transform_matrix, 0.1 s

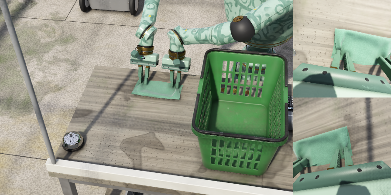R 599 -75 18, 32 29 -90, 65 -76 -1, 13. L 505 24 19, 23 20 -95, 65 -76 0, 13. Camera 1307 1166 1301, -36 -62 -70, -84 54 -5
right matrix: 0.688 0.653 0.317 0.599 0.585 -0.758 0.289 -0.075 0.429 -0.013 -0.903 0.018; gripper: 0.013
left matrix: 0.725 0.650 0.227 0.505 0.619 -0.760 0.198 0.024 0.301 -0.003 -0.954 0.019; gripper: 0.013

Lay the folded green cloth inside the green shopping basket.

right matrix: 0.710 0.621 0.331 0.600 0.555 -0.783 0.280 -0.077 0.433 -0.015 -0.901 0.015; gripper: 0.017
left matrix: 0.725 0.650 0.227 0.504 0.619 -0.760 0.198 0.025 0.301 -0.003 -0.953 0.016; gripper: 0.018
